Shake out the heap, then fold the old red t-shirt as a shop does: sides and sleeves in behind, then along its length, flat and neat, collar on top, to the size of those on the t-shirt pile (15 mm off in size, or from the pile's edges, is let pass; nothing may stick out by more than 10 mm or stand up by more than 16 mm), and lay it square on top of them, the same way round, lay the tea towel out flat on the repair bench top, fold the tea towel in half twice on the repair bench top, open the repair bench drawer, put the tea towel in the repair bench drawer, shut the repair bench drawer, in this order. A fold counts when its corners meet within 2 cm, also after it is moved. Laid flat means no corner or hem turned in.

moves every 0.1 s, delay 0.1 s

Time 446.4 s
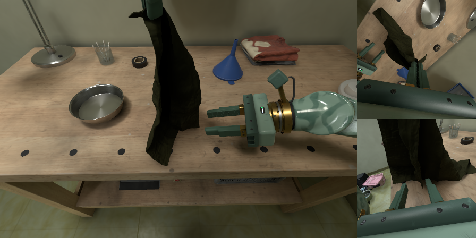C550 R514572309408534517518500598043e627545263 L489518315490587548447455572002e424488285 E500550

hold
hold
R498503504500500500504
R495507509501501500506
R493509509
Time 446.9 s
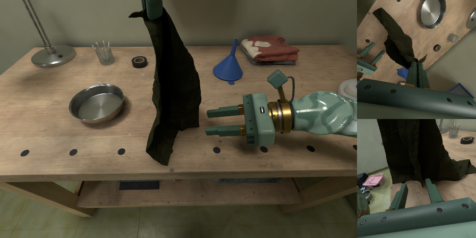C550 R514573310408534517518500598047e627546263 L489518315490587548447455572002e424488286 E500550

R492508506500500501497
R490506504
R489505503500500500495
R487504502
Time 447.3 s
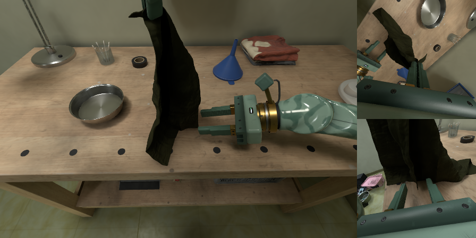C550 R510576313407533517519500598046e624548268 L489518315490587548447455572002e424488286 E500550

R486504501
R491502500
hold
hold
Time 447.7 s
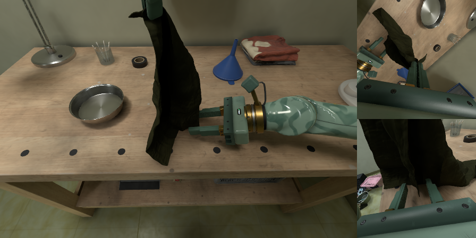C550 R505578313408534517519500598044e621548273 L489518315490587548447455572002e424488285 E500550

hold
hold
hold
hold
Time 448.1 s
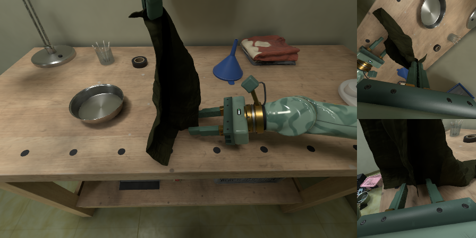C550 R505578313408534518519500598044e621548273 L489518315490587548447455572002e424488285 E500550

R500499500501500500460
R500499500500500500460
R500500500500500500467
R500500499
hold
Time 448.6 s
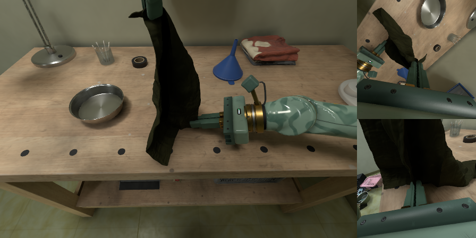C550 R505578314408534518519500598002e621548273 L489518315490587548447455572002e424488285 E500550

hold
hold
hold
R503493501502501497500 L497496499501501501500
R506486501503502495500 L493492499502503502500
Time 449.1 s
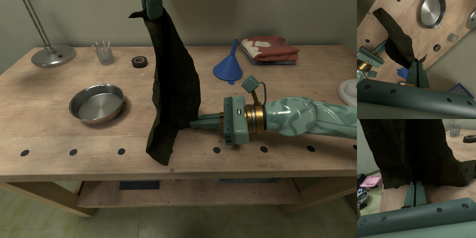C550 R505578313408534518519500598002e621548273 L489518315490587548448455572002e424488285 E500550

R510479501505503492500 L488488499503504502500
R512474501507503489500 L485486499504505502500
R512471501507503488500e504465492 L484486499505505503500
R512471502507504488500 L485486499505505503500
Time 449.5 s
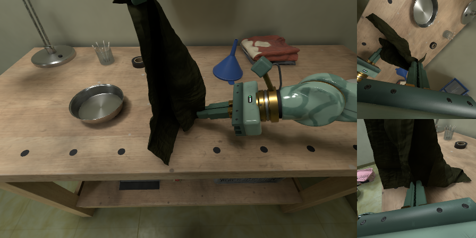C550 R509570314413543524522490597002e623535271 L484514315491585552453450573002e419487284 E500550

R512470502507504488500 L486486500504505503500e486495490
R511470502507503489500 L486488500504505503500e486496490
R510470501507503489500 L487489500504505503500
R510469501507503489500 L487489500504505503500
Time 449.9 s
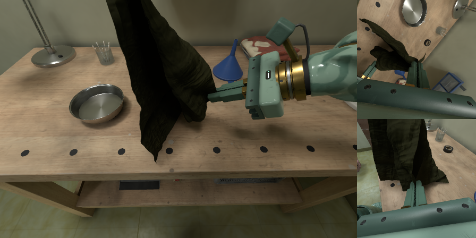C550 R515556315424555535525474593002e624524268 L477508315492580559462443573002e413486280 E500550

R510469501507504488500 L488489500504505503500
R509469501507504489500 L489490501504505503500
R507469501507503489500e493474495 L489492501504505503500
R507468501507503489500e492472494 L490492500504505502500
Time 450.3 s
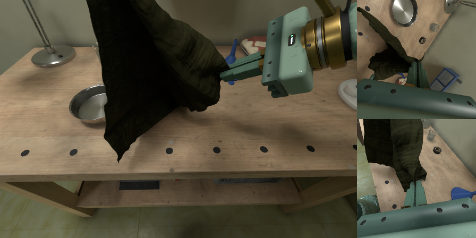C550 R519542316437563545524460588002e622514265 L472504315493576564470437572002e409487279 E500550

R506468501507504489500 L491492500504505502500e490501495
R506467501507504489500 L492493500504505503500e490500493
R505467501507503489500 L492494501504505503500
R505467502507503489500e488481500 L492494501504504502500
